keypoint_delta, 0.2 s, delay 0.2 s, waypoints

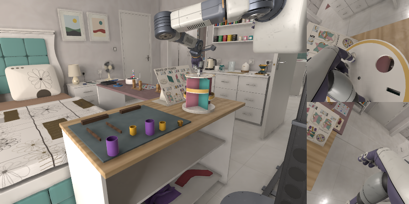R 729 -140 1246, 0 100 0, -51 0 86, 96, tips 15 -12 123, 21 106 124, 4 106 125, -13 107 122, -28 104 102. L 306 169 1153, 4 100 -2, -37 0 -93, 60, tips 15 4 124, 15 -97 126, 6 -45 63, -10 -43 56, -22 -42 51. Base. Camera 403, -1 29 96, 100 3 0

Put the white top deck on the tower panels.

R500499500 L501504500503500515494500485t500484502i500515502m500500500r500500500l501502501 B500500500
